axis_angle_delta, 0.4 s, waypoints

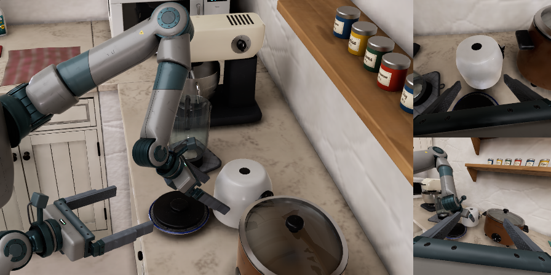R 525 101 313, 29 94 -17, 96 -29 0, 128. L 516 459 97, 38 57 -73, 83 -56 -1, 127. Camera 1135 -561 1129, -44 69 -58, 83 55 2

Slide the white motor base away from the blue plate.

right position: 0.0 0.0 0.0
left position: 0.8 1.1 -4.4; rotation: -0.55 -0.45 -0.70 0.5
